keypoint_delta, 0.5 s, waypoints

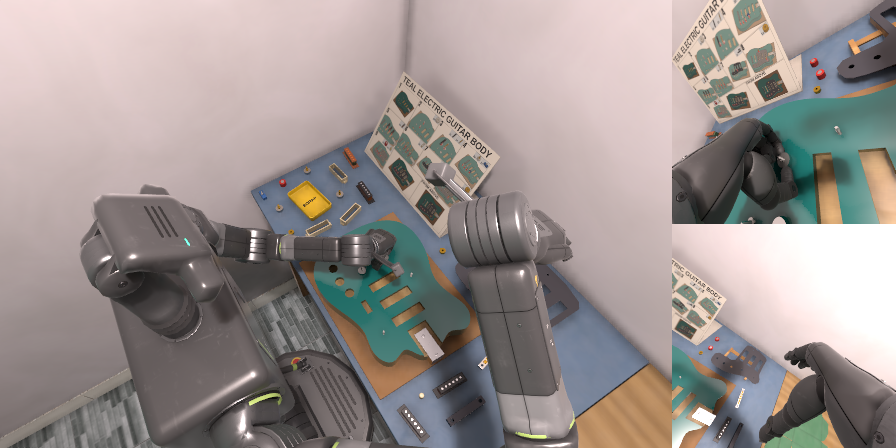R 207 551 281, 0 100 0, 86 0 51, 96, tips 15 -12 123, 21 106 124, 4 106 125, -13 107 122, -28 104 102. L 45 1020 538, 0 100 0, -56 0 -83, 10, tips 18 -28 106, 18 -63 108, 7 -44 74, -10 -40 66, -21 -39 59. Base. Camera 1890, -7 84 54, 100 9 0

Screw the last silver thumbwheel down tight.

R499500501500499500500499500 L502501501497499524503499476t501490496i502511495m500500495r500500495l501499495 B500500500
